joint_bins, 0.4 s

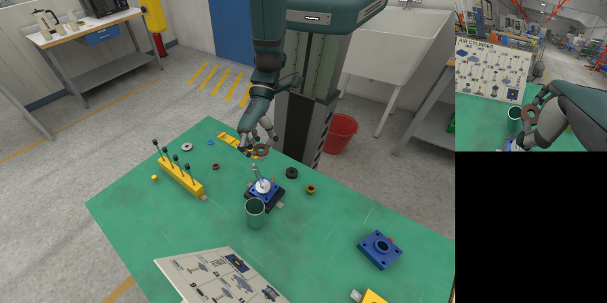R joints -20 57 136 -58 42, 445 174 226, 11 47 -88, 98 -22 1, 22, tips 17 21 107, 17 72 108, 6 45 63. Torso joints 937. Base. Camera 751 415 645, -43 -54 -72, -70 70 -11

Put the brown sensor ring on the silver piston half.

125 132 130 122 129 18 128 128 128 128 128 128 128 128 128 128 128 128 128
